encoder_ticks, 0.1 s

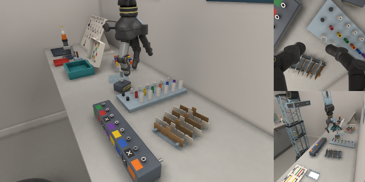R joints -1 60 -4 109 25 11 -66, 651 -23 193, 3 2 -100, 77 64 3, 41, tips 0 -41 176, 30 124 157, 0 23 178, -30 124 157. Torso joints 858. Base. Camera 405 -584 434, 37 78 -50, 90 -44 -2
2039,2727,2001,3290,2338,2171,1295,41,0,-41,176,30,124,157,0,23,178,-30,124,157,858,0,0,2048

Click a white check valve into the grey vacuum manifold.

1985,2756,1985,3249,2377,2181,1347,27,0,-29,176,30,124,157,0,20,178,-30,124,157,858,0,0,2048
